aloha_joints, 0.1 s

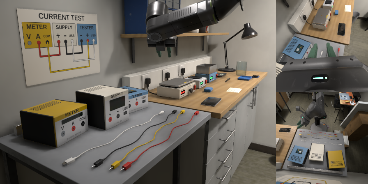R joints 16 38 67 -51 71 93, 588 -365 284, -4 -75 -66, -100 6 0, 31. Torso joints 423. Camera 477 668 369, 21 -95 -24, -98 -22 -2
[0.280, 0.655, 1.176, -0.888, 1.235, 1.627, 0.28, 0.423]

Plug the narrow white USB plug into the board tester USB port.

[0.280, 0.651, 1.166, -0.884, 1.244, 1.616, 0.28, 0.399]
